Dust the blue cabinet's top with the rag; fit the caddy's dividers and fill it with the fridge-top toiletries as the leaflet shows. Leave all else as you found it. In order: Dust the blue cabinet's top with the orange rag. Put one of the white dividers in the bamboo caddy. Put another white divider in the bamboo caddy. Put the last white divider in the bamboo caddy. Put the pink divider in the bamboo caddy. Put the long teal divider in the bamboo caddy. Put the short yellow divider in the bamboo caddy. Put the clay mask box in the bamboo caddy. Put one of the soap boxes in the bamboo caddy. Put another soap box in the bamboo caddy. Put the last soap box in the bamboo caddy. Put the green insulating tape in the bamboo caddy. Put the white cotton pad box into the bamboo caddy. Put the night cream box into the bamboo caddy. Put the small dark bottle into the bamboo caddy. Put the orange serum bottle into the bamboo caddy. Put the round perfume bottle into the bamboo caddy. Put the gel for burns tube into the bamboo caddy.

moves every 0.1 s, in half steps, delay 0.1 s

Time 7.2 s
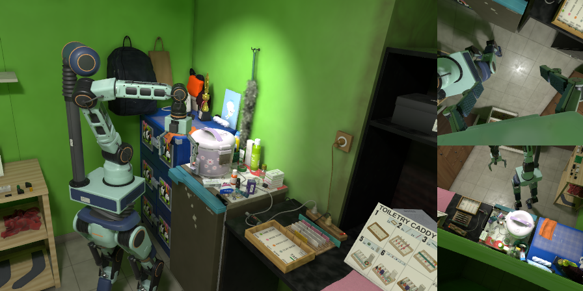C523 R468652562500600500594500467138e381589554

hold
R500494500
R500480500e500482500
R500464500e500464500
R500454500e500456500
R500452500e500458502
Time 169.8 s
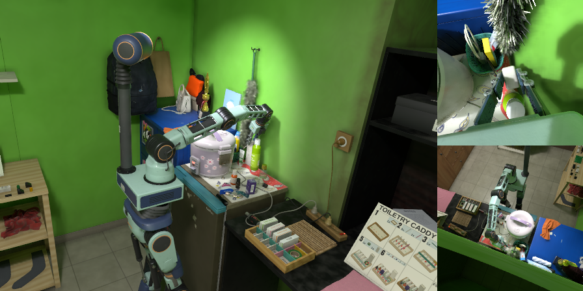C523 R567693734486585550583483553035e517629636

R498484498
R497466496502500500500
R497448496502500500504
R495438495502500498500
R488424492503500495500
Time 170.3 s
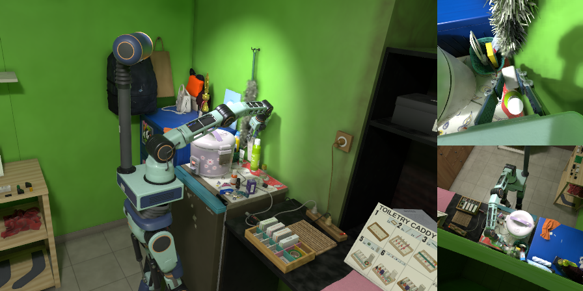C523 R567685734486585551583482553033e516625634

R484410489505500493500
R481402485505500493500
R477402486505500493500
R478406484505500493500
R480402480503502493500
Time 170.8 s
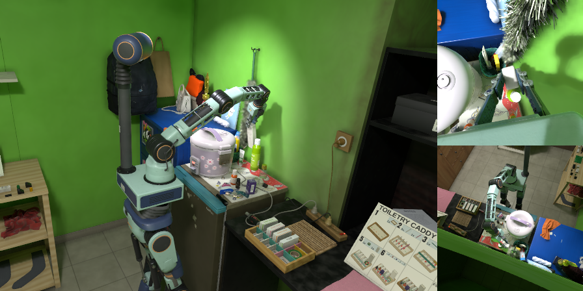C523 R562661731493583555582474551033e511606626

R490402471500506500500
R504404460495512505500
R520434435488526513500
R529466411483540520500
R533488398482546522500
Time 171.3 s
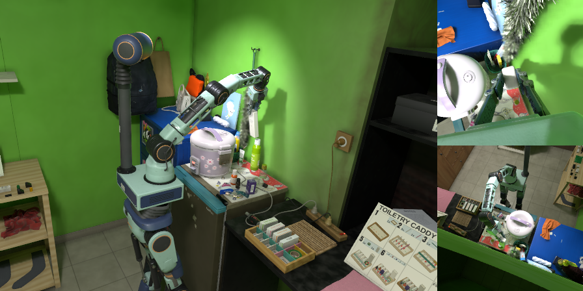C523 R562638718497586551590480539033e505594621

R534496391480548522500
R533502389479550518500
R534502391481550516500
R532500392480550514500
R532500394482550514500
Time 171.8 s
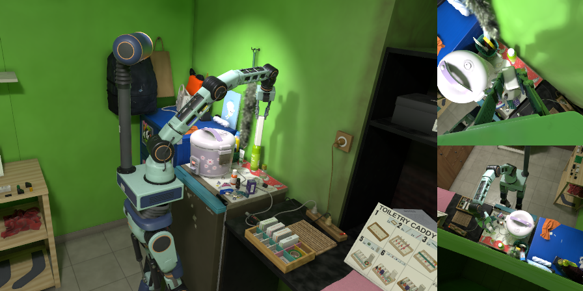C523 R570637692500593538600499500033e502587611

R532500392482552512500
R531500390482550510500
R532500392483550507500
R534502391483554505500
R534500391484554503500
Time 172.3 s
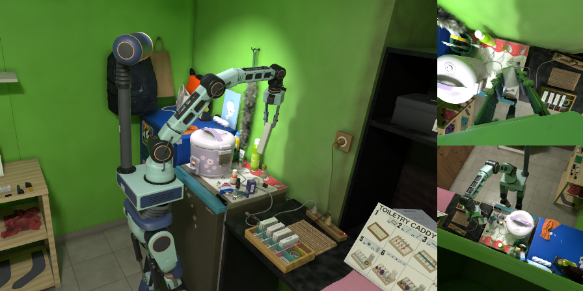C523 R580637659505598520586506449033e500583604

R532500392484554503500
R530500394486552501500
R532500394485552499500
R532498392485554497500
R532500394487552494500
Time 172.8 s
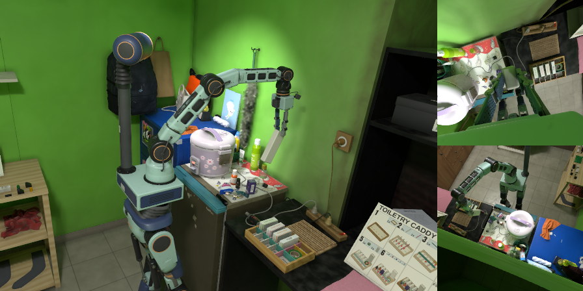C523 R588638629509600503549498413033e499581600

R532500392486552493500
R533498389488554490500
R534498393487552488500
R532500392487552488500
R532500392489552486500
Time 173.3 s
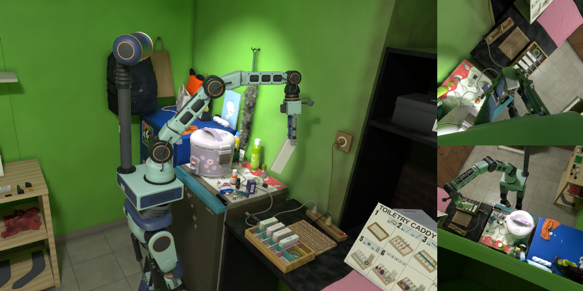C523 R597637600514598485501485401033e501582596

R534500391491552483500
R532498392490552482500
R532498392490552480500
R532500394490550480500
R534502391491550477500
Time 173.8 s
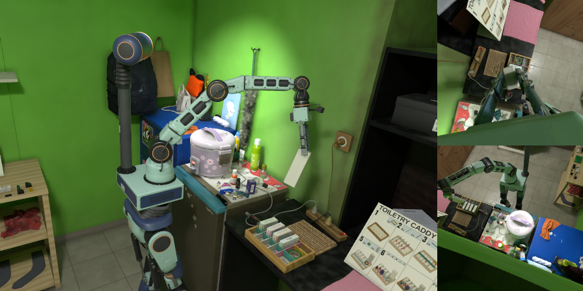C523 R605637570518593469451481415033e505585593

R532510396491550473500
R529524407491546473500
R520558435494530481500
R511590463498512492500
R505608483497504496500e504504501
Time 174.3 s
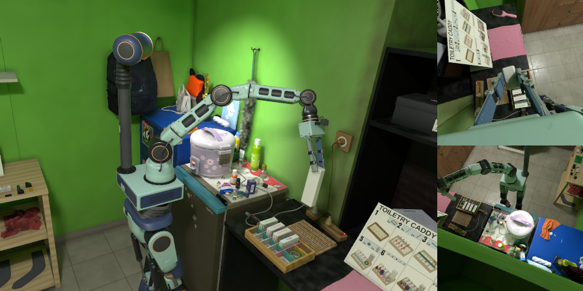C523 R613647546521587456420490441033e511590590

R503612493e507508505
R501612496500500498500
R501612496502502498500
R501608496502502498500
R502596498500502498500
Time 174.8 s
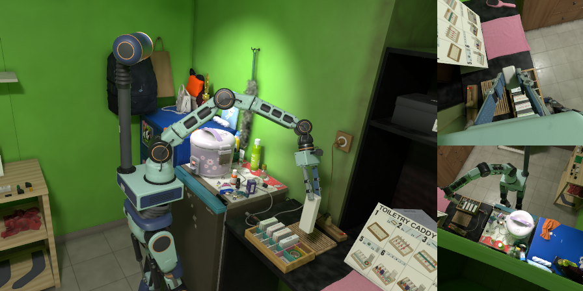C523 R613674543521587455418491443033e514593591

R500574498
R500548500
R500520500
hold
R500500500
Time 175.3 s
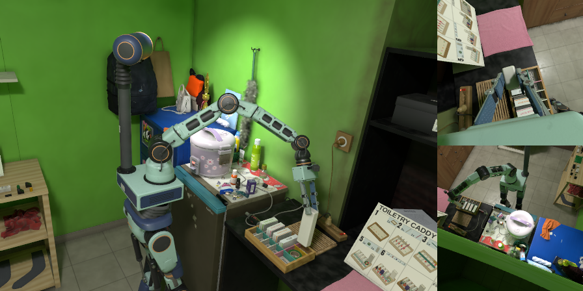C523 R614692543522586454418491444033e518599593

hold
R500502498
R501510496504500497500
R502520491507500495500
R502526491509500494500
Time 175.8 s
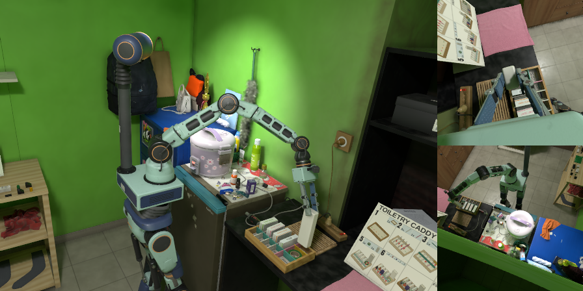C523 R614693542523587456417493444033e519599592

R503524495507500495500
R502514498
hold
hold
hold
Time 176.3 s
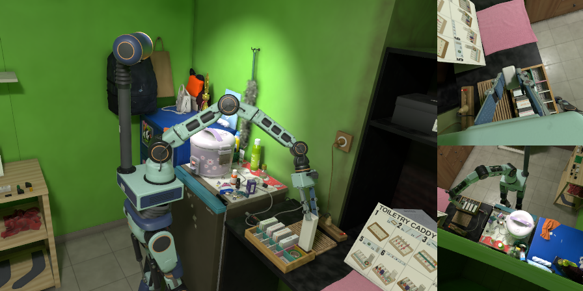C523 R614697541525588459417498444033e519599590

hold
hold
hold
hold
R500504498
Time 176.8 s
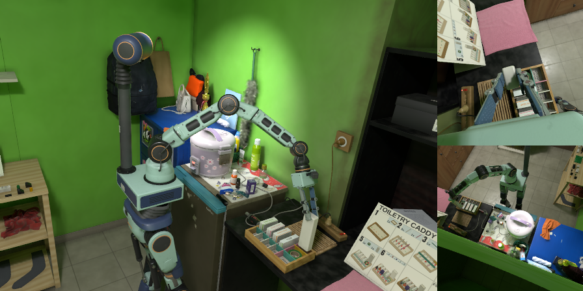C523 R614697541525588459417498444033e519599590

R500512498
R500516500
R500514500
hold
hold
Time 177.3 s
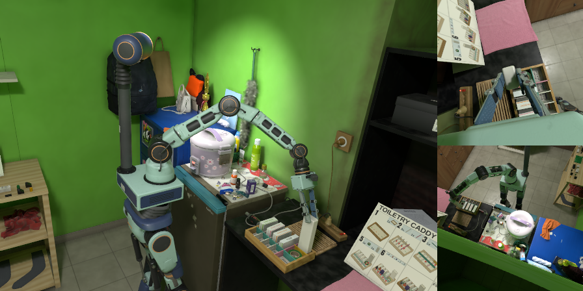C523 R614700541525588459417498444033e520600590

hold
R500508502
R500518502
R500524500
R498524498
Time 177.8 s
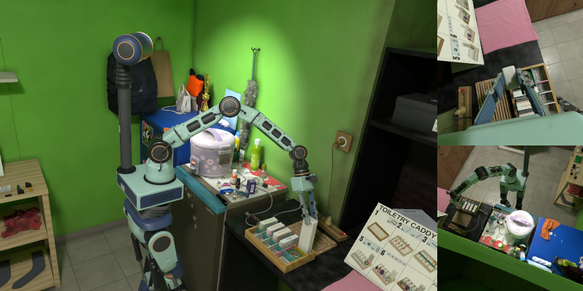C523 R614703541525588459417498444033e520601590

R498520500
R500514500
R500506500
R500502500500500500510
hold
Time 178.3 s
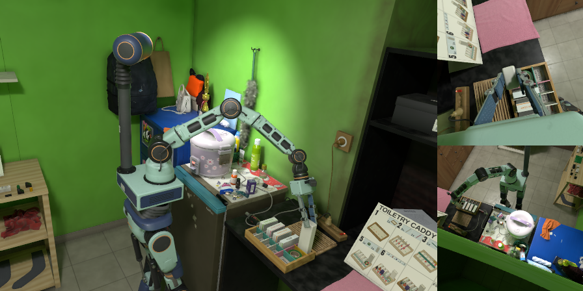C523 R614706541526588459417498444033e522603590

hold
hold
hold
hold
R500484500
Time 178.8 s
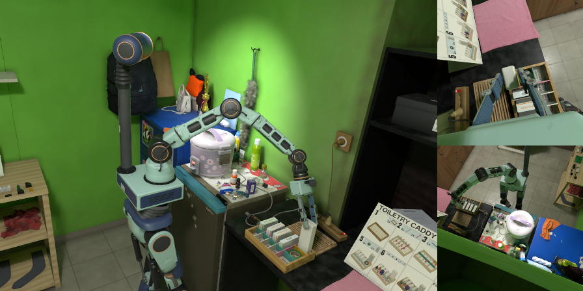C523 R614707541525588459417498444043e522603590

R497466505500498502500
R485458527501492506500
R474460552502486510503
R461478579503478516500
R453496593504474520500
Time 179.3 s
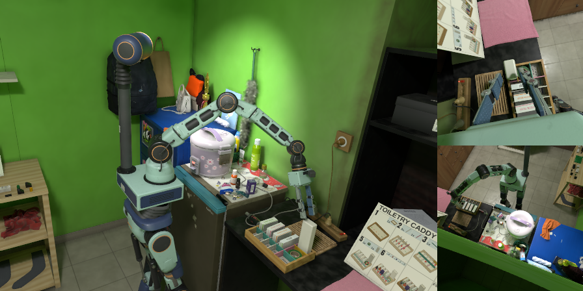C523 R610698549524589462422494438046e517597591

R450504598504472520500
R450504599506470519500
R450504598506470519500
R450504599507470517503
R450504598507472517500
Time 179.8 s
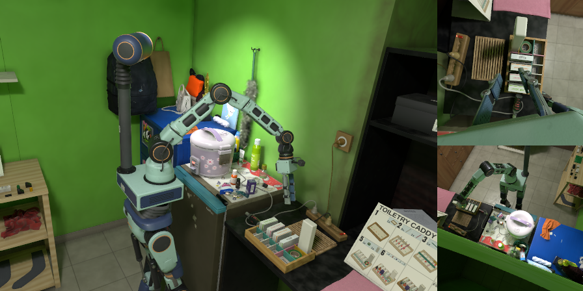C523 R597699576518594472444486418046e509589597

R450504599507470517500e480484504
R450504598507470517500
R450506598509470515500
R450504599511470514500
R452504597509470515500
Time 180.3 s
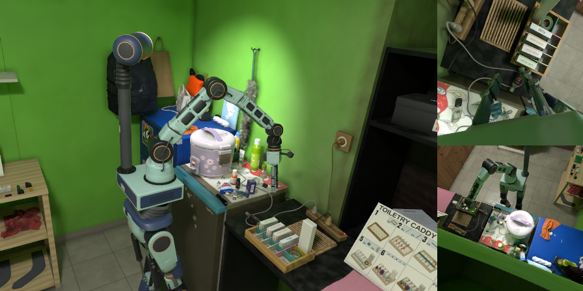C523 R583700603511598483472487405049e503584600

R450504599509470513500
R449504602511468512500
R450504599513468512500
R453506595512470510500
R456516588510472508500
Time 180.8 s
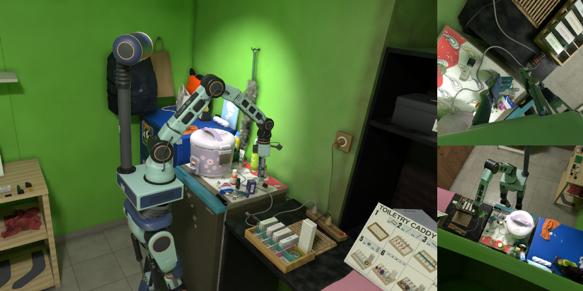C523 R569701631504600494502494400049e500583603

R461528579510474508500
R476536545507486505500
R493534516
R498522502
R500508500
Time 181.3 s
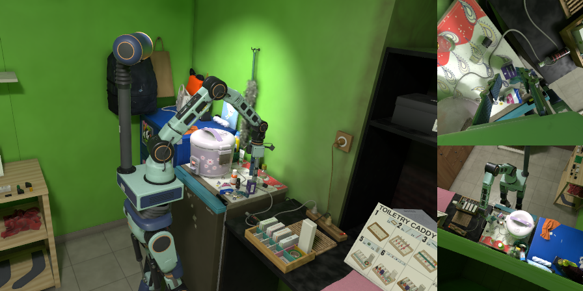C523 R563708644500600500517500402049e502586607

hold
hold
R502514500500492500500
R502530502500484500500
R503542504500482500500
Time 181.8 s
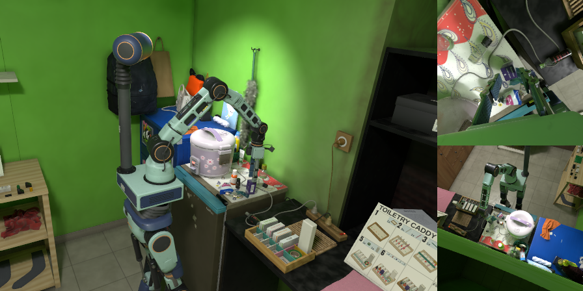C523 R563711644500600500521500402049e503586607

R501544504500486500500
R500540502500492500500
R500530500
R502516500
hold
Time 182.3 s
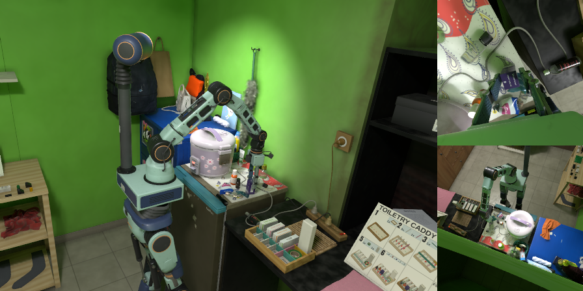C523 R563721645500600500530500404049e508592609

hold
R500500500500500500460
R498500500500500500460
R498500500500500500460
R500500500500500500460
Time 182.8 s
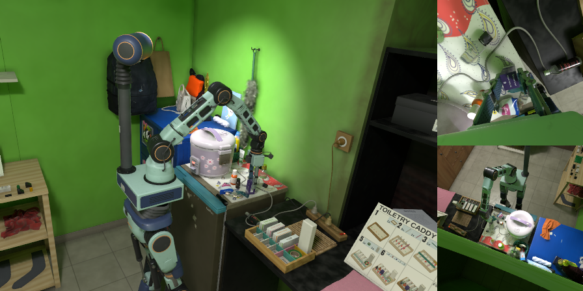C523 R563721645500600500530500404036e508592609

hold
hold
hold
hold
R500484500
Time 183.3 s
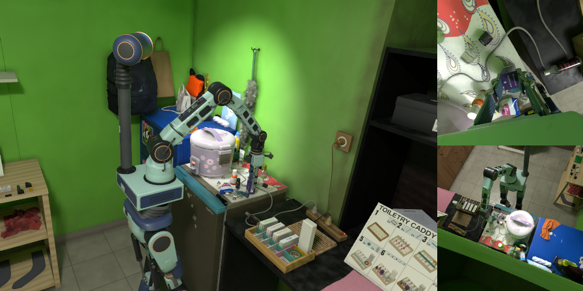C523 R563721645500600500530500404034e508592609

R501468494
R503460473500498500500
R508462446500496500500
R512476418500494500500e495478446
R513494402500492502500
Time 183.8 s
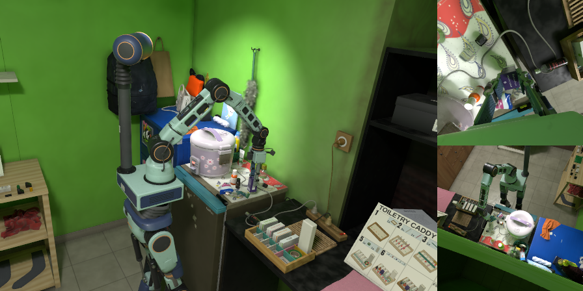C523 R564713637500600500532500405034e505587604

R514502395500490502500
R514504395500490500500
R512502398498492500500
R514502395498492500500
R514504395498492500500
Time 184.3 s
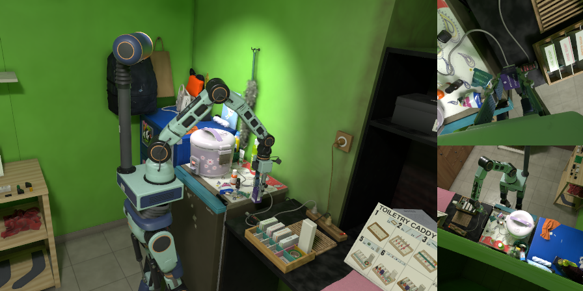C523 R568713608500600500540500408034e505584589

R514504395498492500500
R512502398500490500500
R514502393500490500500
R514504397500492500500
R514504395498492500500
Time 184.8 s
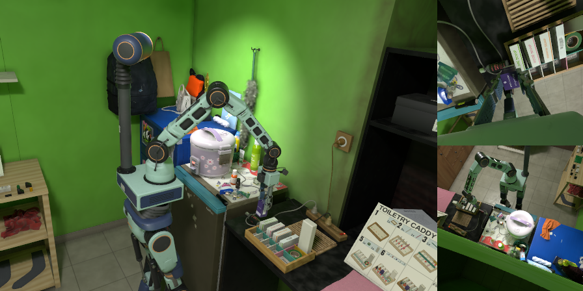C523 R571714580500600501548501412034e506585575

R514502395498492500500
R515502399500492498500
R515504401500492498500
R511508410498492500500
R508516439498494500500
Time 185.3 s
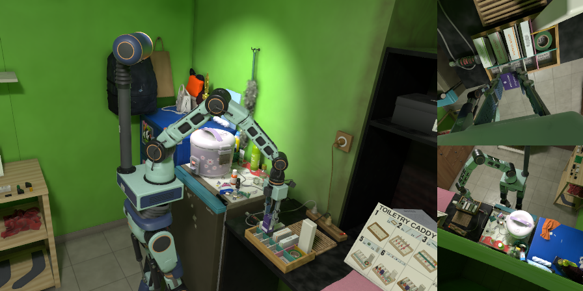C523 R575715552500600500554500416034e507589561

R504524471
R502516491
R500506500
hold
hold
